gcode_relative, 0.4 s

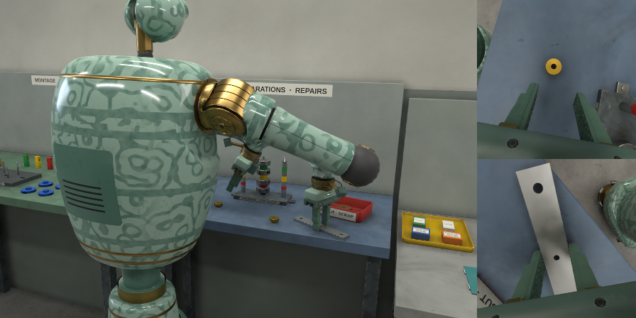R 425 -338 863, 0 -1 -100, -94 35 0, 32. L 444 -16 932, -7 45 -89, 98 18 1, 46. Base. Camera -737 -712 1372, 84 48 -25, 50 -87 1

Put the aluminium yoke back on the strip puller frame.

T1 G91 G1 X0.0 Y0.0 Z0.0 A0.0 B0.0 C0.0 S22.4
T2 G91 G1 X-7.6 Y10.0 Z-6.3 A-7.0 B-1.5 C29.8 S46.3
